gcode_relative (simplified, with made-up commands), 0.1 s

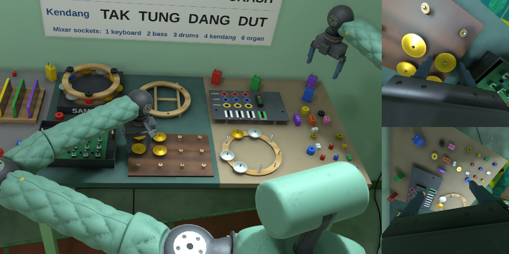R 922 -172 281, 0 0 -100, -68 -73 0, 110. L 619 463 34, 0 0 -100, -43 90 0, 60. Base. Camera -487 271 1166, 74 1 -67, 10 -99 10

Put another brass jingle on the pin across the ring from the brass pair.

T2 G91 G1 X0.0 Y0.0 Z0.0 A0.0 B0.0 C0.0 S44.3
